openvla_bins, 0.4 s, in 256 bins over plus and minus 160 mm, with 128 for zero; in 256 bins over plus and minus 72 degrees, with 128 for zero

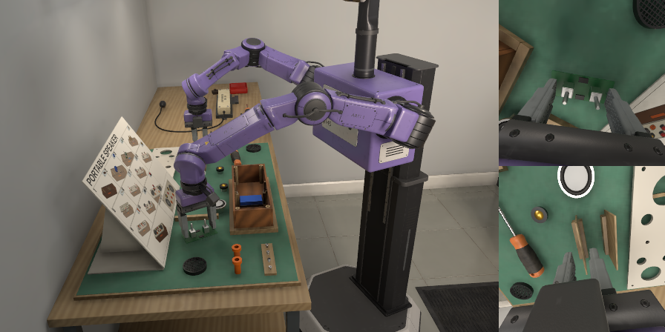R -174 -81 1572, 4 89 45, -100 6 -2, 24. L -141 171 1217, 4 89 45, -88 25 -41, 72. Base. Camera 732, -4 -89 -45

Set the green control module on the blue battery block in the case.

128 128 128 128 128 128 66 127 124 126 127 129 128 133 128 128 128
